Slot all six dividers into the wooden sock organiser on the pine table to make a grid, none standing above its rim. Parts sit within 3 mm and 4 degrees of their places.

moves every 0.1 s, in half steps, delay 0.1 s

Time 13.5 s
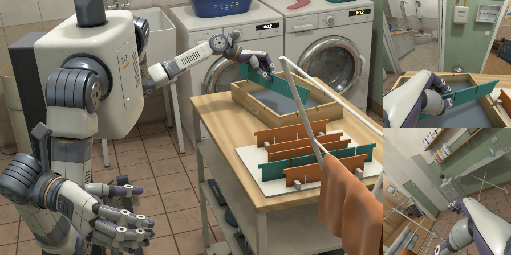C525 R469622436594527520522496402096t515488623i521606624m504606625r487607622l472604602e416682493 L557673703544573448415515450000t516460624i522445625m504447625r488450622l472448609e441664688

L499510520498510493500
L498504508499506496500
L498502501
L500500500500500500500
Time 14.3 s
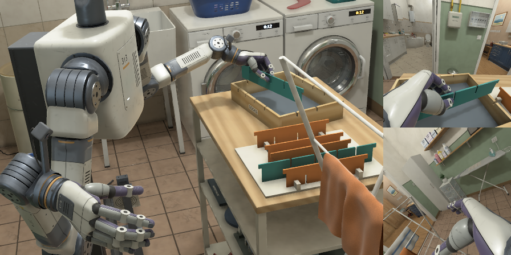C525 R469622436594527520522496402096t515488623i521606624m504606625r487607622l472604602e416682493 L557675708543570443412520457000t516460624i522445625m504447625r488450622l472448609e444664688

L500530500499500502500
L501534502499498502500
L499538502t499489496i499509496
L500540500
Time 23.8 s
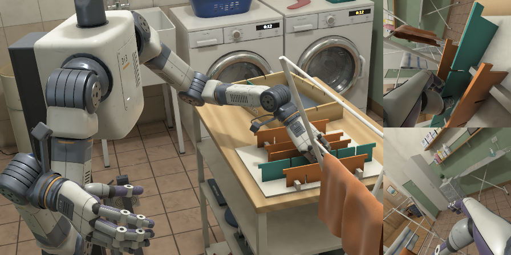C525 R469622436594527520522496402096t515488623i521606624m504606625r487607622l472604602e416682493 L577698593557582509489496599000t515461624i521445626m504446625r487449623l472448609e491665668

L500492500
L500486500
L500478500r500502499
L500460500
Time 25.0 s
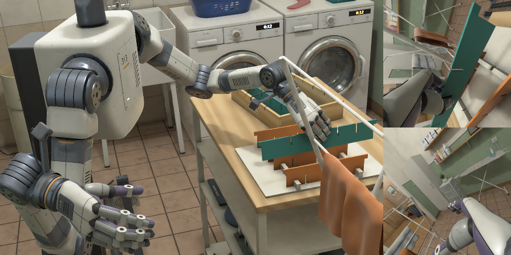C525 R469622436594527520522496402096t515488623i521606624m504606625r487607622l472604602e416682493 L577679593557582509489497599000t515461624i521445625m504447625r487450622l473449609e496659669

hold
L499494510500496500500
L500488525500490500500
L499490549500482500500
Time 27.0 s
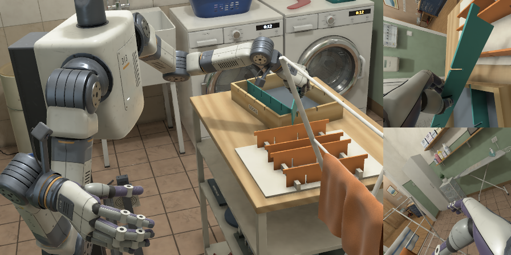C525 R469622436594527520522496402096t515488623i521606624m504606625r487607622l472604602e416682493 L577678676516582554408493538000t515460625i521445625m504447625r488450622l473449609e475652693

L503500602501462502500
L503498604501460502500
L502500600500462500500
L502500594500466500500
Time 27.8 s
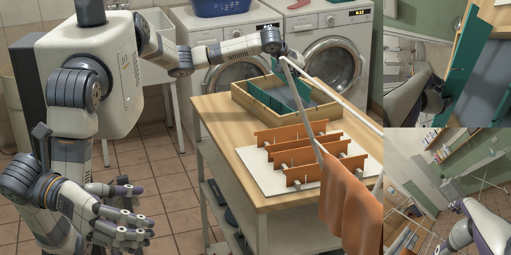C525 R469622436594527520522496402096t515488623i521606624m504606625r487607622l472604602e416682493 L577678713487582555401491491000t515460625i521445625m504447625r488450622l473449609e478649694

hold
hold
hold
hold
L500510500500502500500
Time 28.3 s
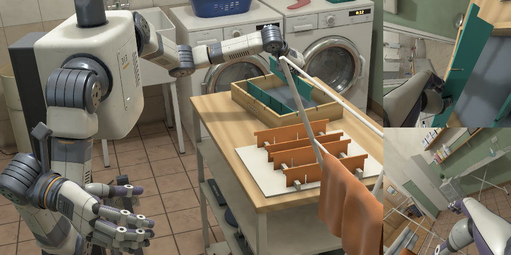C525 R469622436594527520522496402096t515488623i521606624m504606625r487607622l472604602e416682493 L577678714486582555401491489000t515460625i521445625m504447625r488450622l473449609e479648694

L498522499499504502500
L498530499
L500534500
L500538500
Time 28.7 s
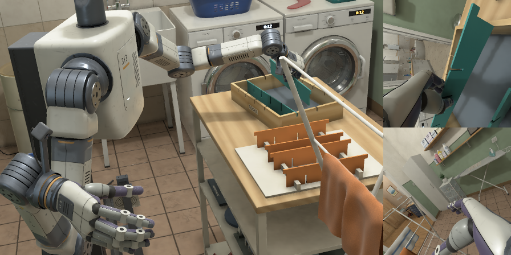C525 R469622436594527520522496402096t515488623i521606624m504606625r487607622l472604602e416682493 L576681714486582555401490491000t515460625i521445625m504447625r488450622l473449609e478649694

L500540500
L501538498
L500534500
L500522500500494500500
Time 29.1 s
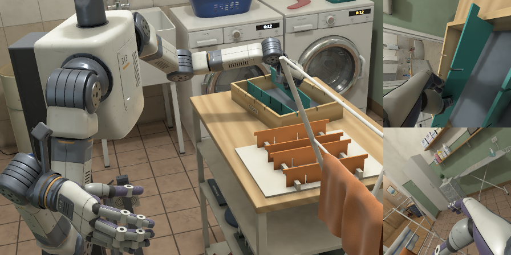C525 R469622436594527520522496402096t515488623i521606624m504606625r487607622l472604602e416682493 L576690714486582555401489491000t515460625i521445625m504447625r488450622l473449609e478652692

L500512500500490500500
L502502499500486500500
L502500501502484501500
L500500500502486501500
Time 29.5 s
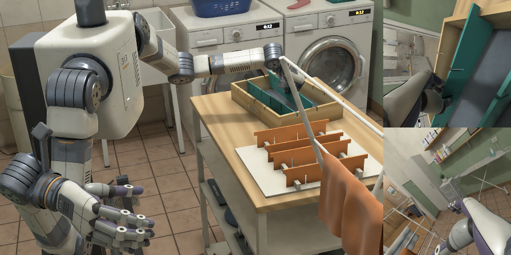C525 R469622436594527520522496402096t515488623i521606624m504606625r487607622l472604602e416682493 L576693714483582554402490484000t515460625i521445625m504447625r488450622l473449609e479654690

L500502500500492500500
L500500500500496500500
hold
hold
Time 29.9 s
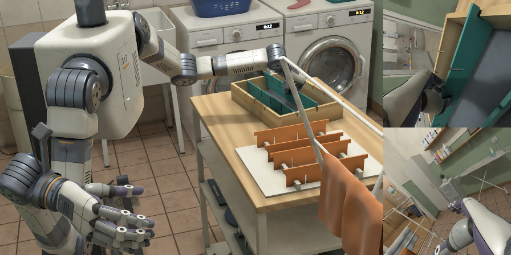C525 R469622436594527520522496402096t515488623i521606624m504606625r487607622l472604602e416682493 L576693714479582553403489477000t515460625i521445625m504447625r488450622l473449609e481654688

hold
L500502500
L500506500
L500510500
L500512500
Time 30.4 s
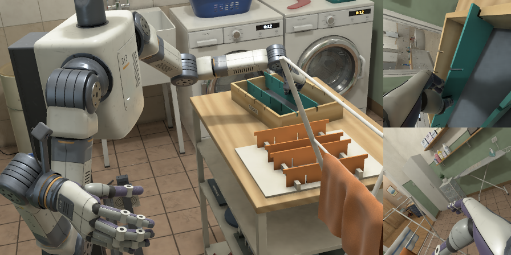C525 R469622436594527520522496402096t515488623i521606624m504606625r487607622l472604602e416682493 L576694714479582553403489477000t515460625i521445625m504447625r488450622l473449609e481655688

L500516500
L500518500
L500516500
L500512500
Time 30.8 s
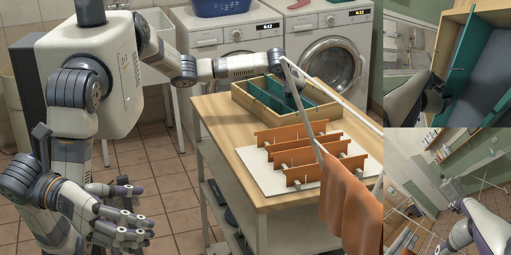C525 R469622436594527520522496402096t515488623i521606624m504606625r487607622l472604602e416682493 L576697714478582553403489477000t515460625i521445626m504447625r488450622l473449609e481655687

L500506500
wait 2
Lt499494498i499504499m500501500r500501500
L500500500t501500500i500501500m500501500r500501500
Lt500502500i500498500m500498500r500498500l500498500
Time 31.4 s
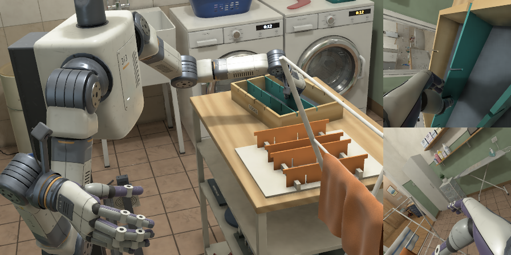C525 R469622436594527520522496402096t515488623i521606624m504606625r487607622l472604602e416682493 L576698714479582553403489477000t515460625i521444626m504447625r488450622l473449609e481656687

Lt500504500i500496500m500496500r500497499l500495500
Lt500508499i500490500m500491500r501490500l500486500
Li500493499r501492499l500489500
Li500498500r500492500l500492500
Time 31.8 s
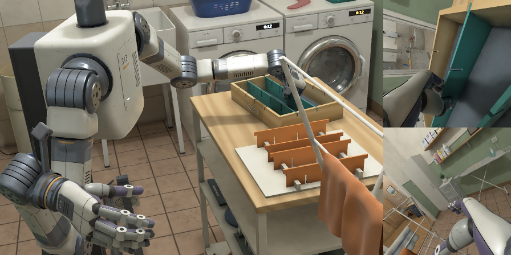C525 R469622436594527520522496402096t515488623i521606624m504606625r487607622l472604602e416682493 L577698714479582553403489477009t515465625i521439626m504442625r488446622l473443610e481656687

Lt500501500i500501500r499494500
L500494500
L500486500
L500470500
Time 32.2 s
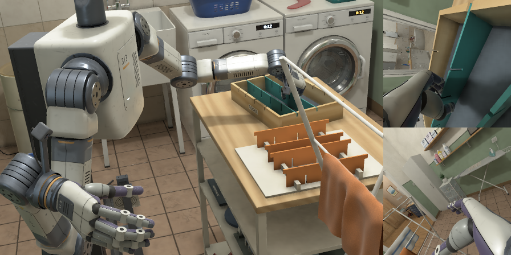C525 R469622436594527520522496402096t515488623i521606624m504606625r487607622l472604602e416682493 L576698714479582553403489477017t515469624i521437626m504438625r488438622l473435609e481656687

L500450500
L501438498
L501436496
L500444484500506500500
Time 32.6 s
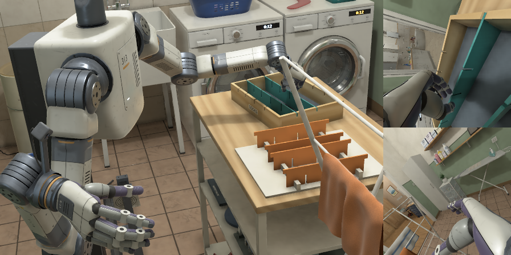C525 R469622436594527520522496402096t515488623i521606624m504606625r487607622l472604602e416682493 L576690714479582553403490477017t515469624i521437626m504438625r487436622l473435610e481653689

L499464465500514500500
L496482439498522499500
L496494414498530499500
L497500396498536499500
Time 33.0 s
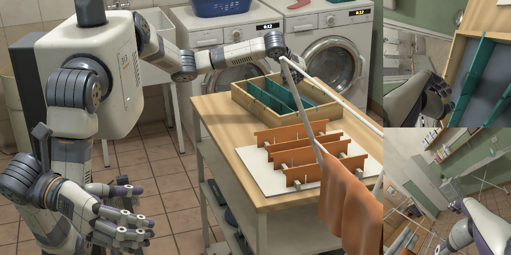C525 R469622436594527520522496402096t515488623i521606624m504606625r487607622l472604602e416682493 L576680707484582555401490486017t515469624i521437626m504438625r487436622l473435610e480652690

L496504391499538498500
L497502389497540497500
L496502391496540499500
L496502391496540499500
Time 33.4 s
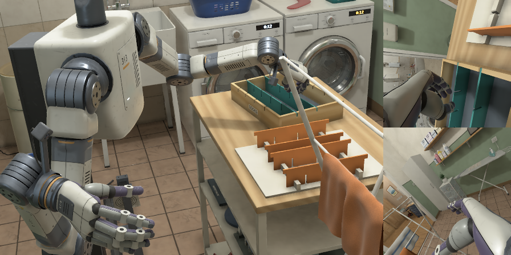C525 R469622436594527520522496402096t515488623i521606624m504606625r487607622l472604602e416682493 L576680685500583556401492513017t515469624i521437626m504438625r487436622l473435610e477655689

L498504394498540499500
L498504392498540499500
L498502392496538499500
L498502392496538499500
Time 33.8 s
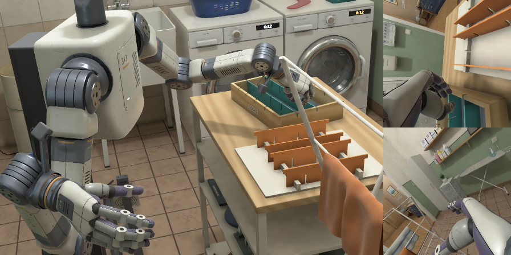C525 R469622436594527520522496402096t515488623i521606624m504606625r487607622l472604602e416682493 L576681665515583553408492538017t515469624i521437626m504438625r487436622l473435610e478658687

L498502394496540499500
L498502394496540501500
L497502396496540501500
L498502392496540499500
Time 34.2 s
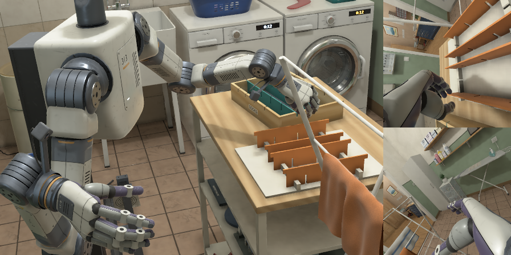C525 R469622436594527520522496402096t515488623i521606624m504606625r487607622l472604602e416682493 L576681639531585544424494565017t515469624i521437626m504438625r487436622l473435610e481660682

L498502394498540499500
L498502392498540501500
L500502394496540501500
L500502394496540501500
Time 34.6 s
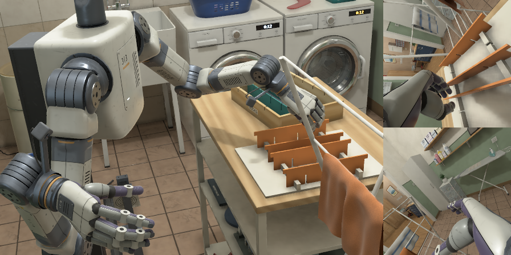C525 R469622436594527520522496402096t515488623i521606624m504606625r487607622l472604602e416682493 L576682619541585533443495582017t515469624i521437626m504438625r487436622l473435610e488662675

L500502394496540501500
L498504398498538501500
L499504402498536501500
L499508419498530501500
